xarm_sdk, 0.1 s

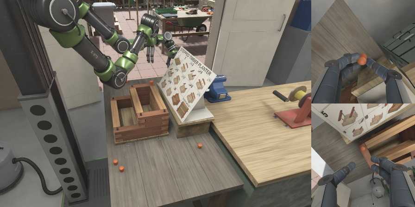R 484 152 1168, -2 -1 -100, -39 -92 2, 35, tips 0 -26 145, 12 26 147, -12 26 147. L 693 333 995, 0 0 -100, 71 -71 0, 10, tips 0 13 144, 12 -15 146, -12 -12 146. Base. Camera 230 -921 1626, 21 78 -59, 97 -25 1
right.set_servo_cartesian([483.6, 152.0, 1168.1, 178.9, 0.8, -22.8])
right.set_gripper_position(237)
right.move_thumb(0.0, -26.4, 145.1)
right.move_index(11.5, 25.8, 146.7)
right.move_middle(-11.5, 25.9, 146.9)
left.set_servo_cartesian([693.2, 332.8, 994.7, 179.9, 0.2, 44.9])
left.set_gripper_position(65)
left.move_thumb(0.0, 13.4, 143.9)
left.move_index(11.5, -15.3, 145.8)
left.move_middle(-11.5, -11.6, 146.1)
base.move(0.0, 0.0, 0.0)

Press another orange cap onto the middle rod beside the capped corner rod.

right.set_servo_cartesian([483.8, 152.1, 1168.9, 178.9, 0.8, -22.8])
right.set_gripper_position(236)
right.move_thumb(0.0, -26.5, 144.5)
right.move_index(11.5, 26.4, 146.2)
right.move_middle(-11.5, 25.5, 147.0)
left.set_servo_cartesian([693.5, 333.0, 995.6, 179.9, 0.2, 44.9])
left.set_gripper_position(0)
left.move_thumb(0.0, -6.3, 134.1)
left.move_index(11.5, 4.5, 137.0)
left.move_middle(-11.5, 6.0, 138.2)
base.move(-0.1, 0.0, 0.0)
